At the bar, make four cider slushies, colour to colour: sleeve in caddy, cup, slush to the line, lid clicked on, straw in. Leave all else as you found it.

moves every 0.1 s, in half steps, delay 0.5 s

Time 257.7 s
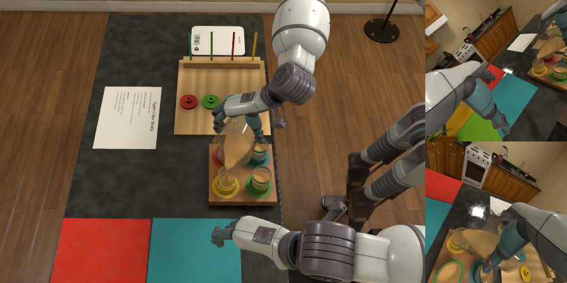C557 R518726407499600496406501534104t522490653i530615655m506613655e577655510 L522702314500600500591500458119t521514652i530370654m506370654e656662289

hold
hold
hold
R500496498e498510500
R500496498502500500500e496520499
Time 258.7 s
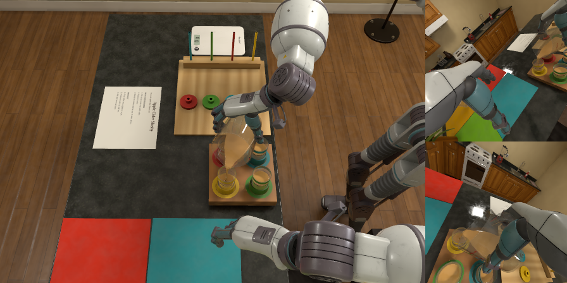C557 R517726407499600496406501534104t522490653i530615655m506613655e576657510 L522702314500600500591500458119t521514652i530370654m506370654e655662289

hold
hold
R500498500
hold
hold
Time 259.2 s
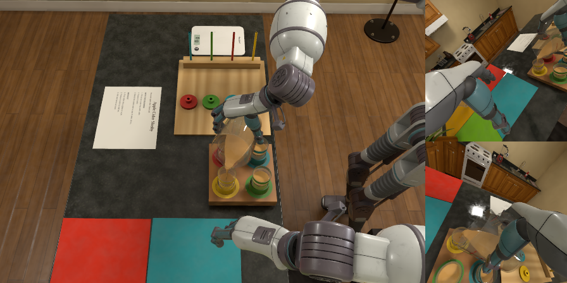C557 R517726407500600497406501534104t522490653i530615655m506613655e576662510 L522702314500600500591500458119t521514652i530370654m506370654e655662289

hold
hold
hold
hold
hold
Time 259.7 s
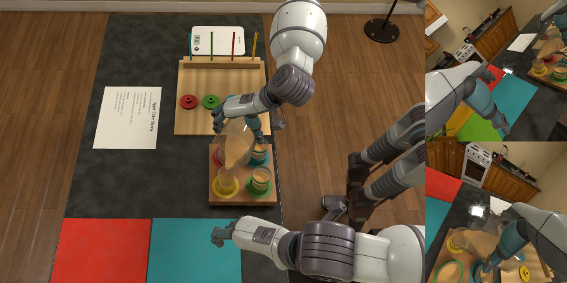C557 R517726407500600497406501534104t522490653i530615655m506613655e576662510 L522702314500600500591500458119t521514652i530370654m506370654e656662289

hold
hold
hold
hold
hold
